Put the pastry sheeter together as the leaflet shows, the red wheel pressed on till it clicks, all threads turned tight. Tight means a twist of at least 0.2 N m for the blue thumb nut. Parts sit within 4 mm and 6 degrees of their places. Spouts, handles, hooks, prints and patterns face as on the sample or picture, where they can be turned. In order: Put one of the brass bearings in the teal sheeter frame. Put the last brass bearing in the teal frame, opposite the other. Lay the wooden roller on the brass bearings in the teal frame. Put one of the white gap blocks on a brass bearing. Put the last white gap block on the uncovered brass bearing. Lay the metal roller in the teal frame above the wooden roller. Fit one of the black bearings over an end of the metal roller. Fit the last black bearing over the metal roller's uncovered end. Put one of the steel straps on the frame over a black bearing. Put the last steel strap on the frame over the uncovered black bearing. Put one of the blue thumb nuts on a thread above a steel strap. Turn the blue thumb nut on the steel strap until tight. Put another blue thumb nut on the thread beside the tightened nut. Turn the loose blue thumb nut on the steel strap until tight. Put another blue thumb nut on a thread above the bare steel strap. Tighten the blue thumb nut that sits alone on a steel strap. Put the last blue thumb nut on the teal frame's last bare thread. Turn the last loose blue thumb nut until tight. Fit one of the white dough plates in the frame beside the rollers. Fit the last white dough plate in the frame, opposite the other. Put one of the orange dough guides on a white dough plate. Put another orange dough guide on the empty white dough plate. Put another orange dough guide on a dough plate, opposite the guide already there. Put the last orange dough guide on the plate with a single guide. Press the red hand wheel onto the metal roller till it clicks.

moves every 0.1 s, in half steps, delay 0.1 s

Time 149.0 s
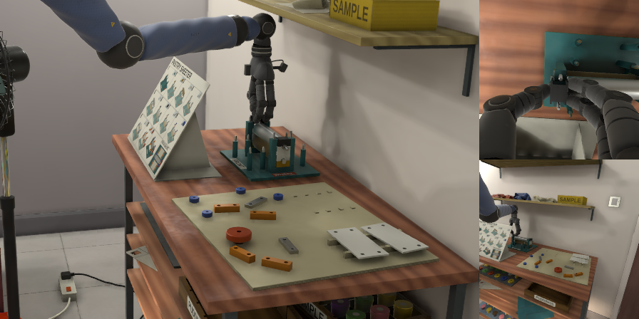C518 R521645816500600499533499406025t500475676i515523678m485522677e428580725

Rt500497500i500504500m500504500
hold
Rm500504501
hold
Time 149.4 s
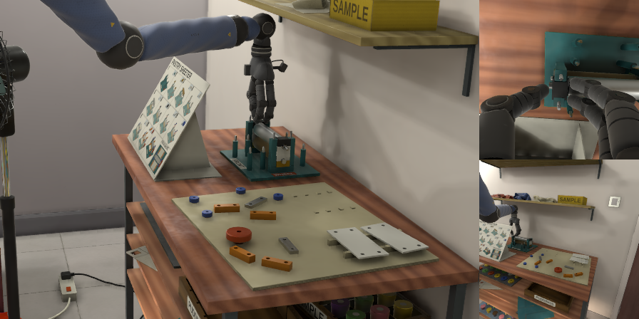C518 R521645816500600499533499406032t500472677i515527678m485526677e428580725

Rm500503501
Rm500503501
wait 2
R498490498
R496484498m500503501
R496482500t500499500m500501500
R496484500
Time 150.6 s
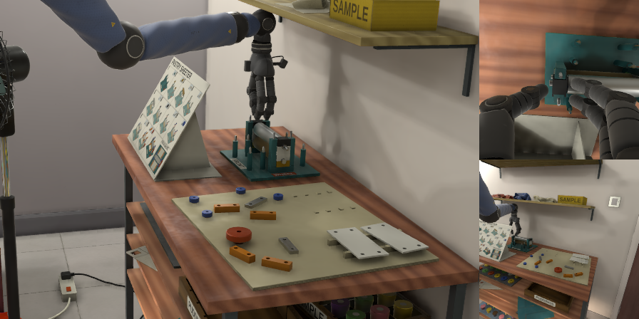C518 R521642816500600499533499406035t500471677i515528678m485528678e429580725

Rt500491503i500509503m500509503
Rt500470506i500529505m500529505
Rt500454504i500543503m500543503
Rt500452498i500552497m500551497
Rt500465494m500537495
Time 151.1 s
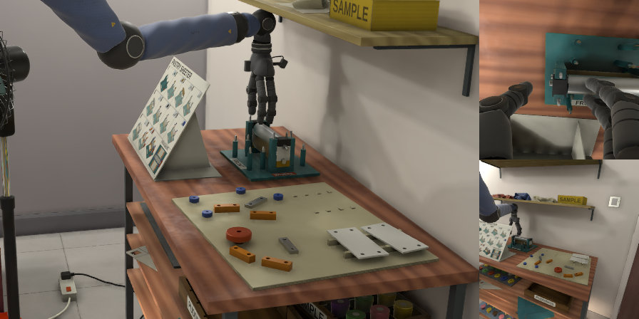C518 R521642816500600499533499406104t500435683i515561683m485561683e429580725

Ri500521495
Rt500491497
hold
R496494498t500503500i500496500m500497500
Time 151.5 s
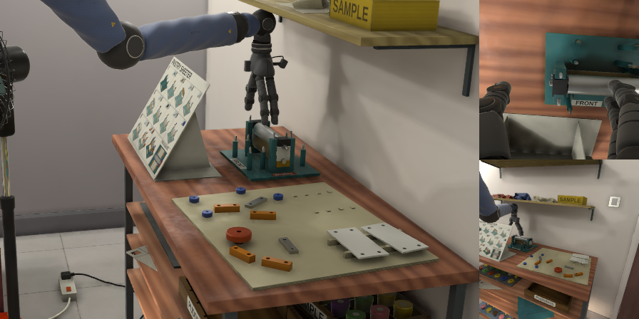C518 R521642816500600499533499406152t500409677i515590678m485590679e429580725

R493494493t500512500i500488500m500489499
R489494487t500512500i500488500
R486496478498498500500t500510499i500489499m500490499
R483496474t500508500i500489500m500489500
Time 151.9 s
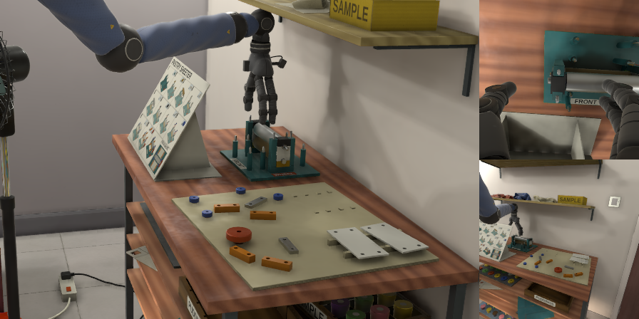C518 R520642814500600499533499406136t500420677i515578678m485579678e428582723

R477494467498498498500t500506500i500488500m500488500
R474498459498496498500t500506500i500488500m500488500
R473502451498496500500t500506500i500488500m500488500
R472506447498496500500t500507500i500488500m500488500
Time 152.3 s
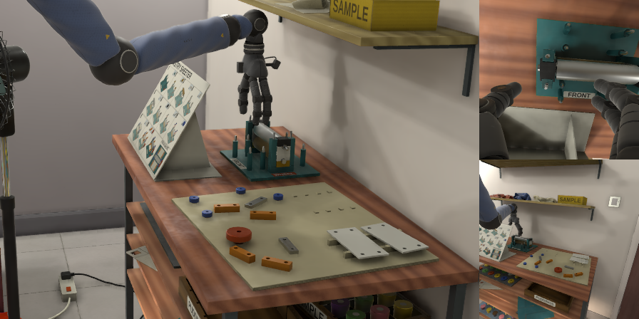C518 R515642806502600498536497407114t500428677i515564678m485565678e426588716

R472510445500494500500t500508500i500488500m500488500
R474510443500492502500t500509500i500488500m500488500
R476510441500492502500t500509500i500488495m500488496e474534459
R481510439502492500500t500509500i500488490m500488491
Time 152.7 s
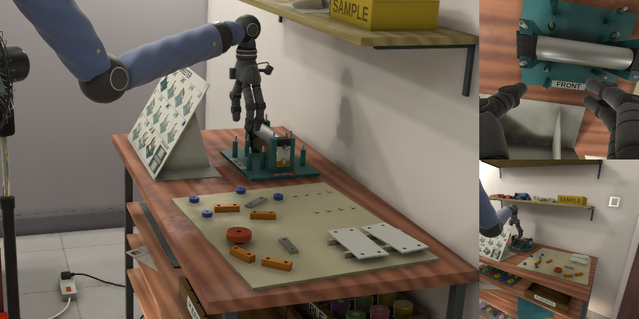C518 R510644794501600498540497408090t500438677i515550678m485551678e422597704

R487510438502492500500t500510499i500487483m500487484
R493506439500492502500t500510500i500489487m500488486
R497506437500490502500t500511494i500490492m500489491
R499506436500488500500t500512489i500491498m500491497
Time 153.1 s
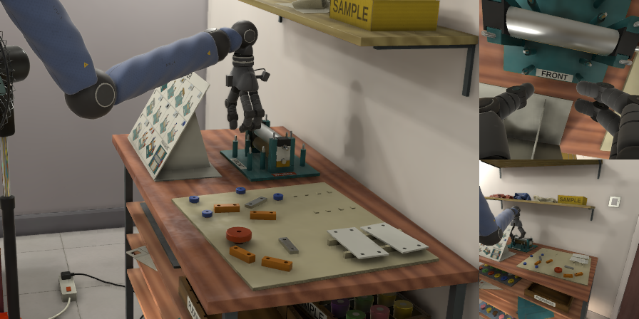C518 R508647781501600499546499411062t500449677i515533661m485534662e416604694

R503506436500488500500t500512484i500495499m500496499
R507506438500490500500t500512487i500496500m500496500
R507508438500490500500t500510493
R509510439500490500500t500507497m500498500
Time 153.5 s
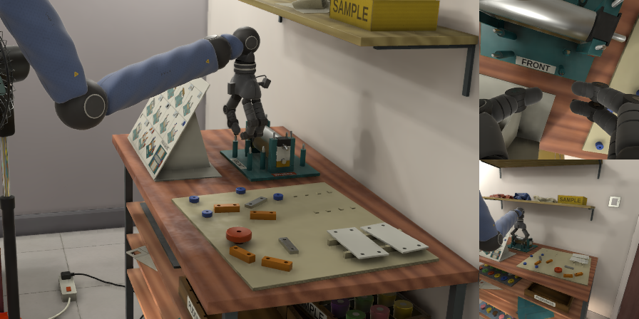C518 R509649768501600500553500415039t500466660i515526660m485527660e412609685

R507512438500488502500t500506500
R509512441500488500500t500494503i500499499m500498499
R507514440498490500500t500502500i500500499m500499500
R507516438498490500500
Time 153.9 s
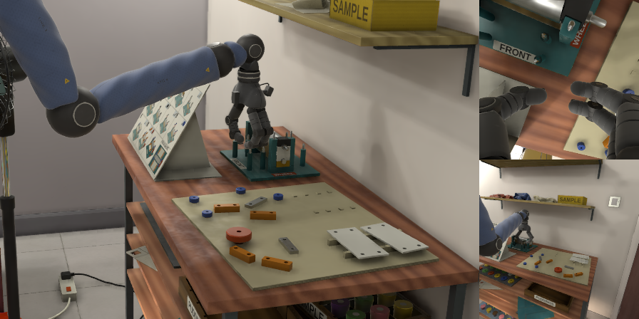C518 R511652755501600501560500420034t500468660i515525660m485525660e408612679

R509514439500488500500i500501500m500501500
R507514438500488500500
R507514440498490500500
R507514440498490500500
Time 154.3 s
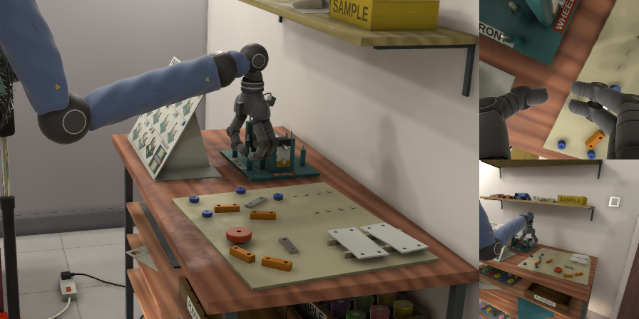C518 R514656742500600501567500425031t500473659i515526660m485526660e405614674

R509514439500488500500
R507514440500488500500
R507514440498490500500
R507514440498490500500
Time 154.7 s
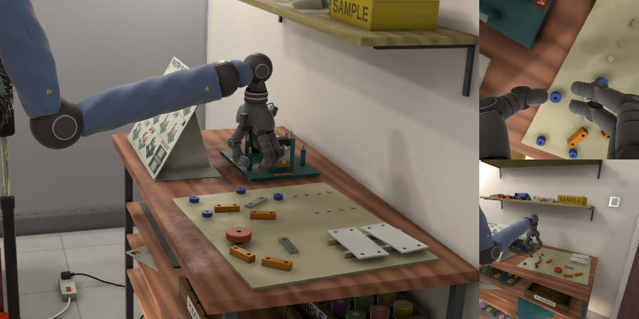C518 R515660729500600501573501431031t500473659i515526660m485526660e402616669

R509514439500490498500
R506514442500490498500
R504514446500490500500
R503512454498490500500
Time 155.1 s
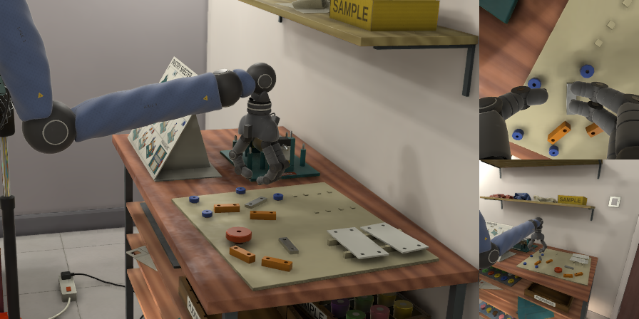C518 R518664716500600501578500437031t500473659i515526660m485526660e399617665

R502510462498492500500
R504508468
R501504476500496500500
R500502484
